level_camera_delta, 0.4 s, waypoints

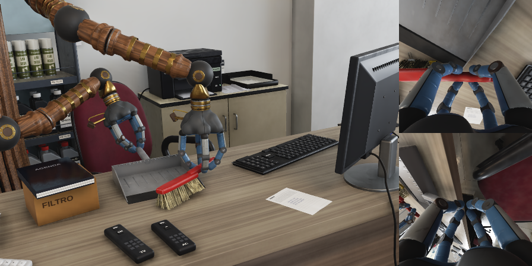R -258 470 1479, 42 88 -24, 39 7 92, 14, tips 0 -17 179, 16 0 179, 0 17 179, -17 0 179. L -13 461 1227, -2 100 -3, -14 3 99, 30, tips 0 25 177, 24 1 177, -1 -24 177, -24 0 177. Camera 523, -1 28 96, 100 5 0

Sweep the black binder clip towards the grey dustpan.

R500500500500500500501t500500500i500500500m500500500r500500500 L480495517501529501485t498484492i480489488m512520488r518510490
